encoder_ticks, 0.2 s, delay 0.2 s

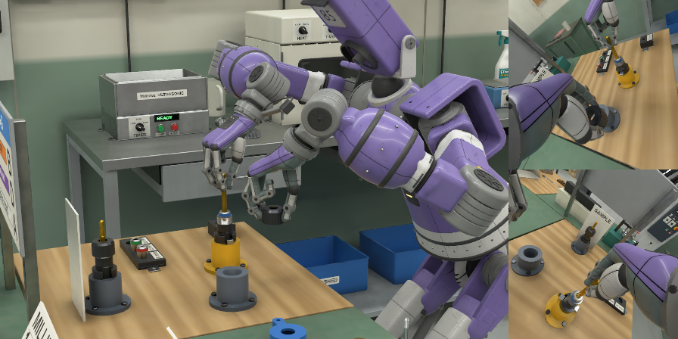R joints 140 21 -94 112 -111 82 -93, 500 41 181, 5 2 -100, 99 13 5, 0, tips 15 40 125, 24 55 126, 7 55 125, -11 42 59. L joints 90 65 -33 108 95 -85 -13, 487 257 178, 0 0 -100, -63 78 0, 32, tips 14 -24 124, 23 -71 125, 6 -71 125, -10 -43 56. Torso joints 376. Base. Camera 1065 1591 636, -36 -90 -25, -93 38 -1
3642,2292,983,3324,782,2976,986,0,15,40,125,24,55,126,7,55,125,-11,42,59,3069,2786,1676,3276,3133,1077,1895,32,14,-24,124,23,-71,125,6,-71,125,-10,-43,56,376,0,0,2048

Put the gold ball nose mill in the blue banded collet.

3633,2287,971,3329,766,2974,991,0,16,48,122,23,50,124,6,51,124,-11,42,59,3069,2786,1677,3276,3134,1077,1895,17,18,-66,105,21,-47,117,5,-49,116,-10,-42,57,376,0,0,2048
